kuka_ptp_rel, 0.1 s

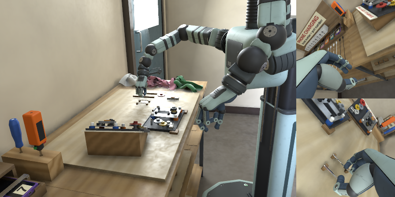R joints 105 65 55 90 37 -29 -120, 492 -318 43, 0 1 -100, 44 90 1, 11, tips 14 21 91, 15 53 92, 5 37 62, -8 34 55. L joints 165 10 -55 133 -36 -6 -42, 367 399 201, -1 -1 -100, -100 0 1, 20, tips 12 -23 104, 20 -56 106, 5 -55 105, -8 -34 55. Torso joints 682. Base. Camera 594 1012 527, -9 -93 -35, -99 12 -6

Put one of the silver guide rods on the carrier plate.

R: PTP_REL {A1 -0.26, A2 -0.22, A3 -0.10, A4 -0.79, A5 -0.12, A6 -0.99, A7 -0.23}
R: GRIP(7.8)
R: SET_thumb({thumb_x 1.0, thumb_y 0.5, thumb_z -0.1})
L: GRIP(20.2)
